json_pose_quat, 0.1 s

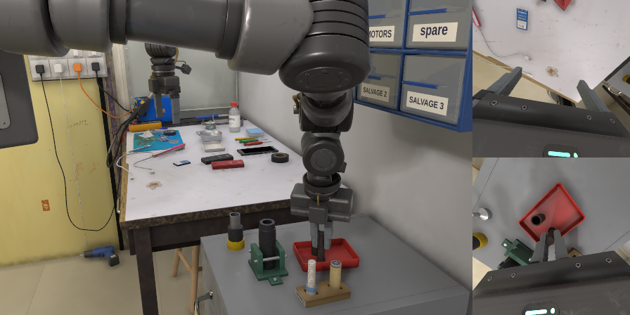R 604 -238 58, 17 12 -98, 57 -82 0, 13. L 541 344 238, 0 0 -100, 0 -100 0, 110. Base. Camera 72 -749 460, 52 80 -29, 83 -55 -3
{"right": {"position": [0.604, -0.238, 0.058], "rotation": [0.033, -0.949, -0.298, -0.099], "gripper": 0.013}, "left": {"position": [0.541, 0.344, 0.238], "rotation": [0.000, 1.000, 0.000, 0.000], "gripper": 0.110}, "base": [0.000, 0.000, 0.000]}

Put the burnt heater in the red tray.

{"right": {"position": [0.603, -0.239, 0.057], "rotation": [0.034, -0.949, -0.298, -0.098], "gripper": 0.028}}
